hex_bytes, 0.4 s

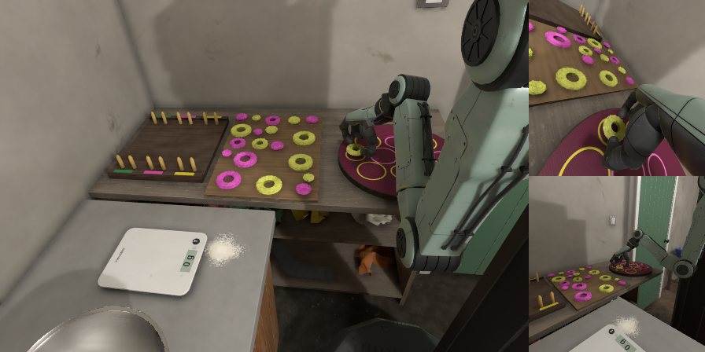R 225 600 784, 0 100 0, -45 0 89, 28, tips 22 24 129, 22 88 131, 8 54 76, -14 52 68. Base. Camera 642, -5 66 75, 100 8 0

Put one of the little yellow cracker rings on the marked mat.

7FE8038B0800800800E44800800800800800800800800800800800800800800800
